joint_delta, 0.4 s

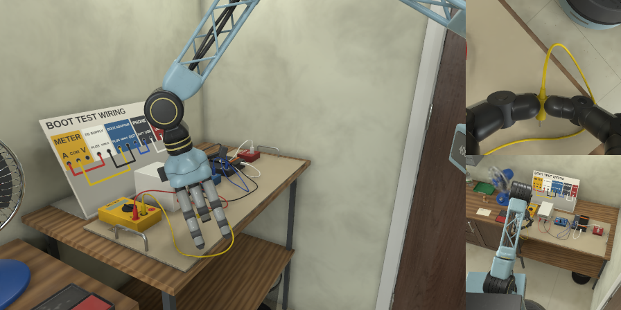R joints 15 53 20 96 -30 52 -98, 691 -46 67, -25 -12 -96, -49 87 1, 3, tips 0 -15 157, 30 95 176, 0 11 159, -30 95 176. Torso joints 597. Base. Camera 449 605 452, 24 -92 -32, -97 -26 0

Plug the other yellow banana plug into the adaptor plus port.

R448500491466405630368497t500513492i500500500m500479487r500500500 B500500500
